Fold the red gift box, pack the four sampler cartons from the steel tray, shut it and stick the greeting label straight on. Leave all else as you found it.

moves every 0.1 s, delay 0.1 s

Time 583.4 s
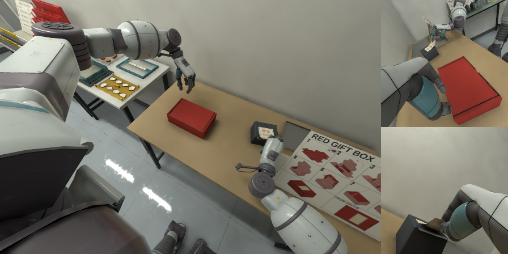C555 R595647336545557569536418544000t521551651i526564655m509556579e619623188 L490637415491599486416500554014t521466653i523418655m509446593e403553364

R497457498502500499500e509491500
R493460501502500499500e505496505
R478474510502502499500e490511520
R460490520501504500500e473527536
R449499526500505500500t505523490e461535545
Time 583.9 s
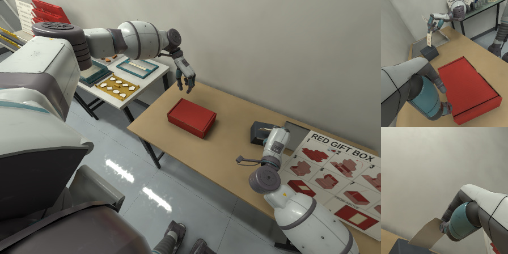C555 R586631339547554570536416541000t521551651i526564655m509556579e616625195 L490637415491599486416500554014t521466653i523418655m509446593e402553364

R448501527500505500500e457533546
R449500527500505500500e455529546
R449499526500505500500e453525545
R449499525500505500500e452521544
R449500525500505500500e451518543
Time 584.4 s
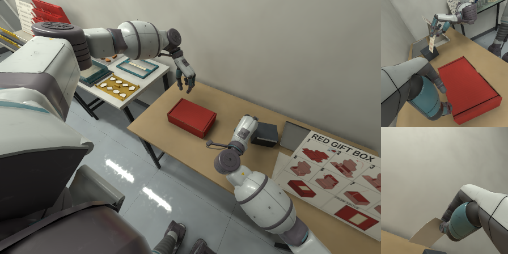C555 R561631353553554565540416537000t522551651i526564655m509556579e594640218 L490637415491599486416500554014t521466653i523418655m509446593e403553364

R449500526500505500500e450514542
R448500526500504500500e449511540
R449499526500504500500e448507539
R450500526500505500500e447503538
R449500526500505500500e447500537
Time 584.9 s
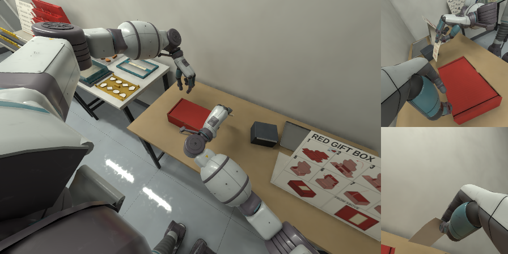C555 R535631366559554560543416533000t522551651i526564655m509556579e568645239 L490637415491599486416500554014t521466653i523418655m509446593e403553363

R449500526500504500500e449495538
R449500525499504500500e460485546
R450498526500504500500e471472557
R450499526500504501500e471466559
R454501524499505501500e462473545
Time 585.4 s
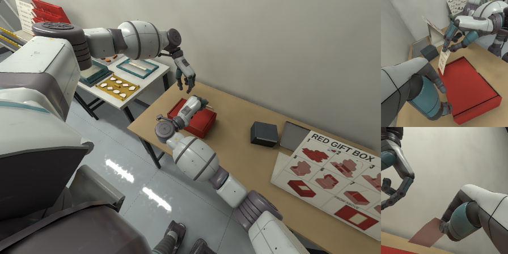C555 R510631380564553555545416529000t522551651i526564655m509556579e549635265 L490637415491599486416500554014t521466653i523418655m509446593e403553364

R469500515499503501500e469486524
R487499505
hold
hold
hold
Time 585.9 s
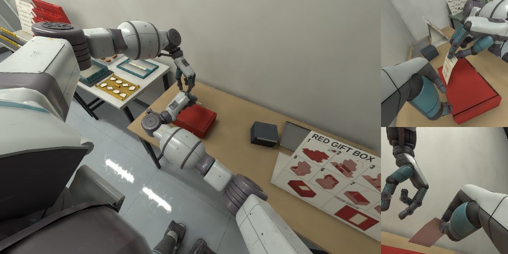C555 R502631384565554553546416528000t522551651i526564655m509556579e541631271 L490637415491599486416500554014t521466653i523418655m509446593e402553364

hold
R498501501
hold
hold
Rt506523490i506469483
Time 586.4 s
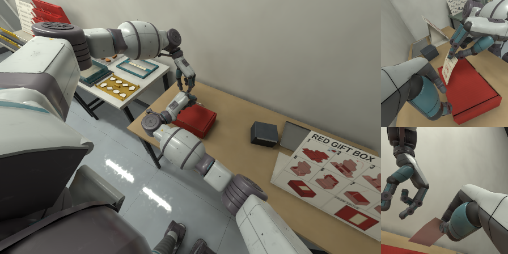C555 R502631384565554553546416529000t522551651i526564655m509556579e541631271 L490637415491599485416500554014t521466653i523418655m509446593e403553363

hold
hold
R500505499
R501510498
R501514498500501500500
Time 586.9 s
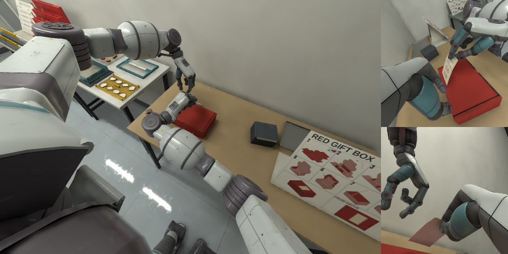C555 R502632383565554553546416529000t522551651i525564654m509556579e541631270 L490637415491599485416500554014t521466653i523418655m509446593e403553363

R501513499 L502501498
R500512499 L511505491
R500512499499500500500 L521511483
R498511496498500501500 L527514479e507504502
R496510493497500502500 L528514478e508503502
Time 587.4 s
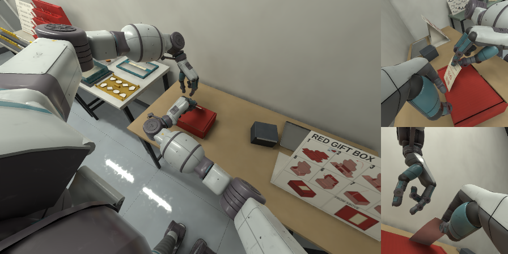C555 R502639382565555552547417529000t522551651i525564654m509556579e539634268 L497640409490598485416500554014t521466653i523418655m509446593e404555364

R495510491496500502500 L527514477e507504502
R494511491496500502500 L524517475e506507501
R494512492496500502500 L518519474e502508500
R495511493496500502500 L513518475
R496513493496500503500 L507519479
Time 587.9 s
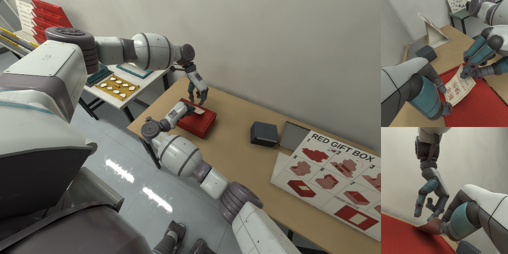C555 R499645378563561548550421535000t522551651i525564654m509556579e537636265 L507649396490598486416500554014t521466653i523418655m509446593e407558364

R497514494496500503500e498503496 L503518486
R497513495496500503500 L501515494
R497513496496500502500 L501513498
R498509497 L500509499
hold
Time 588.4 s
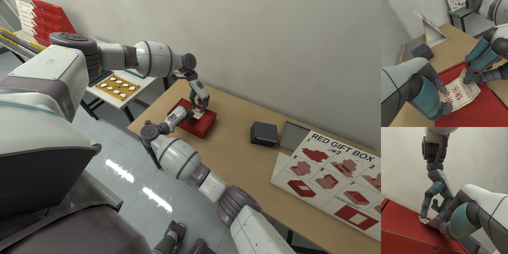C555 R498652376561566544553425539000t522551651i525564654m509556579e535637263 L509655393491599486416500554014t522466653i523418654m509446593e407560364

Lt499500500
hold
hold
R501499501t505517493i505476489 Li500499501
R502497502t501506498i501492497 Lt498499501
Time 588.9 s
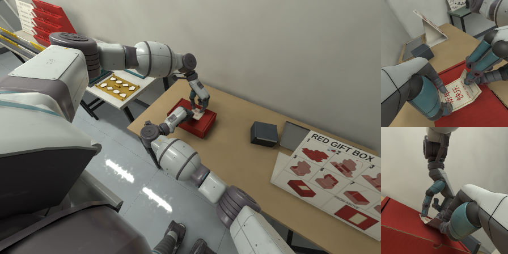C555 R498652375561566544553425539000t522551651i525564654m509556579e535638263 L509655393491599486416500554014t522467653i523418654m509446593e407560364

R502497503t500499500i500501500 Lt499497500i500501500
R503497503 Lt500493499i501505499m500500497
R503498503t500499500 Lm500501496
R503497503t500499500i500501500 Lt500496499i500502499m500500496
Rt500497500i500503500 Lt499502500i499495501m500500503
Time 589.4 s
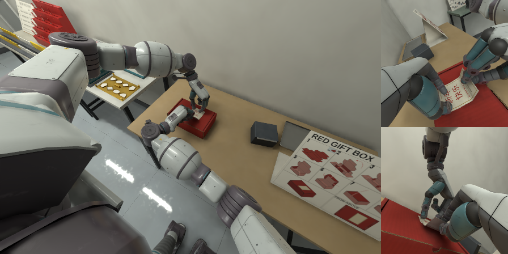C555 R499650376561566544553425540000t522549651i525567655m509556579e536637263 L508655393490599486416499554009t522464653i524423654m509446589e407560364

Rt500492500i499510499m500499504 Lt499503500m500500503
R498500496t499488501i498511500m500500507
R494500491t499487502i498508501m500499504 Lt499502501m500500501
R492501488t499490502i499503501m500497506 Li499495501
R493500487t500493501i500503500m500498505 Lt498502501i499494501
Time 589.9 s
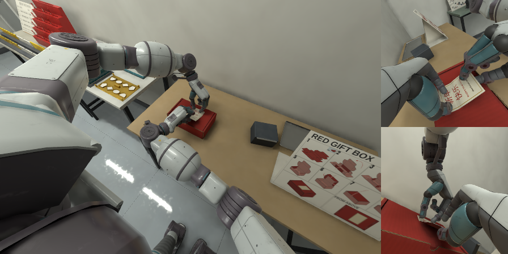C555 R497650373560566544553425540012t521534653i523578655m509554586e536638262 L509655393490599486416500554012t522466653i523420654m509446593e407560364

R497498487t500496500i499506500m500499505
R502497487t500495500i499509500e508503495 Li499495501
R505497487t500497500m500501502e511503495
R507497488t500499500m500501502e511503494
R508496489e510503494
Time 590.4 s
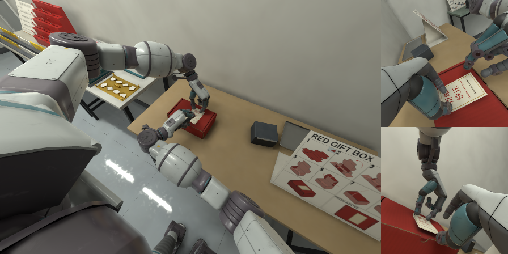C555 R497649367560566545553425540021t521528653i522587655m509553591e538640259 L509655393491599486416500554013t522466653i523418655m509446593e407560364

R510495490 L499507499t498503500
R512494492 L496507494500500500500
R512494493 L493507489500500499500
R513494494 L490507485501500499500i499496501
R512494494 L488507483e484497494
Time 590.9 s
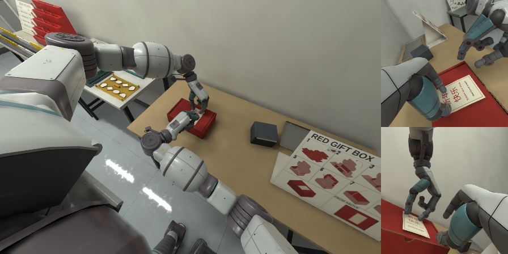C555 R503646361560566544553425540022t521529653i522587655m509554592e545642255 L507655390492599487416500554016t518467653i523417655m509446593e403560362

R513492494 L488507483501500500500t503501501i500497500
R514493495 L489507483t502500501
R513494495e514500498 L489507483501501500500t502498500i500499500
R513494495e514499499 L488507482
R513493495 L487507482500500499500t505498500i500501500
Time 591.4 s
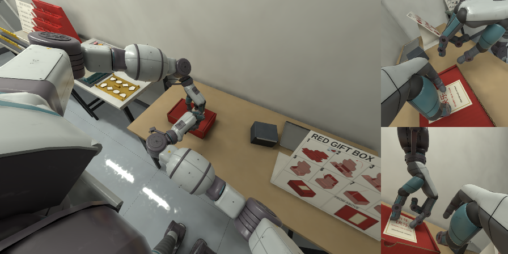C555 R509642358560566544553425540022t521529653i522587655m509554592e551642253 L503655383493599490416500554016t519467653i522415655m509446593e396558360

R513492496 L487507482500500499500
R513493498t500496500i499504500e505504490 L487507482i500501500
R513493500t500493500i499507500e498508485 L488505483501500500500t504500500i500501500
R513492502t500490500i499510500e493510482 L492495488501500500500i500501500
R513491502t501489500i500511500e492510483 L493484495501500500500t503504500i500498500
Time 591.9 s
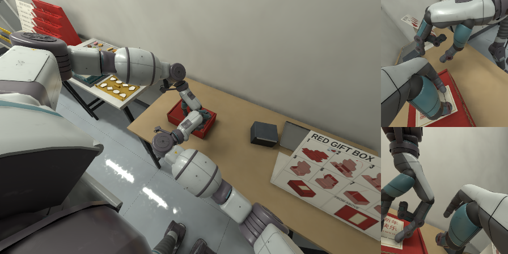C555 R516638357560567544553425540032t521522653i521594655m509554592e554644247 L497655374495600492416500554013t523465653i523417655m509446593e386557355

R513491502t501489500i500511500e491509483 L485474506501499499500t499507500i499495500
R513493501t500489500i500511500e492508483 L472473513502497499500t498510500i499492500
R513492501t500489500i500510500e498504489 L460475518502496499500t498511500i499490500
R512493500t500488500i500510500e505501496 L455476520502495499500t498511500i499490500
R513492501t500489500i500510500 L452477522501495499500t499511500i499490500
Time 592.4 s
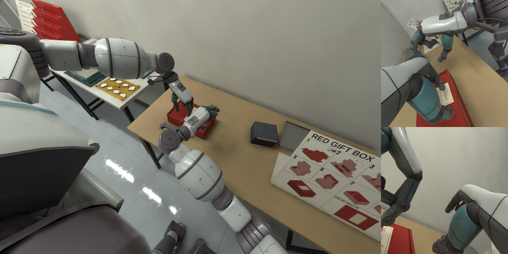C555 R522634358560566544553425540055t521506654i521610655m509554592e551648242 L485643380497600495414500550030t522477653i522406655m509446593e377551350

R513493502500500500500t500489500i500511500 L453477522501495499500t500511500i500490500
R514492502t500489500i500510499 L453476522502495499500t500511500i500489500
R514492501t500490499i500509498 L453476521502495500500t500511500i500489500
R513491501t500493498i500506498 L452476521502495500500t500511500i500489500
R512492501t500497499 L455478520502495499500t500511500i500489500
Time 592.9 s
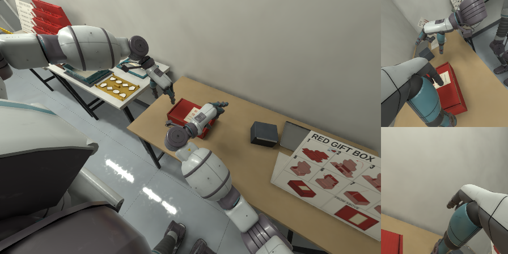C555 R530629358560566544553425540083t521487652i521627653m509554592e557647241 L459629392500600499409500541059t521496653i521387655m509446593e359544335

R508496501 L471487513t500511500i500490500
L489496505t500511500i500490499
Lt500510499i501491498
hold
R500500500
